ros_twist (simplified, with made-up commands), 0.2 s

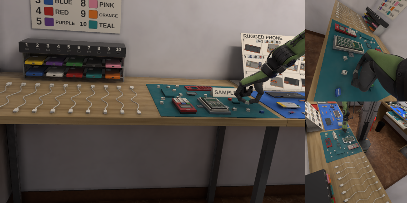R 220 -438 19, -3 2 -100, 94 -35 -3, 4, tips 18 33 107, 18 59 108, 6 45 65, -10 42 58. Base. Camera 563 665 355, 3 -95 -31, -100 -5 7

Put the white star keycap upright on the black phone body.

twist: {linear: {x: -0.026, y: 0.000, z: 0.009}, angular: {x: 0.01, y: -0.04, z: 0.00}}
gripper: {position: 0.000}
thumb: {thumb_x: 0.000, thumb_y: 0.000, thumb_z: 0.000}
index: {index_x: 0.000, index_y: 0.000, index_z: 0.000}
middle: {middle_x: 0.000, middle_y: 0.000, middle_z: 0.000}
ring: {ring_x: 0.000, ring_y: 0.000, ring_z: 0.000}
cmd_vel: {linear: {x: -0.004, y: 0.000}, angular: {z: 0.00}}
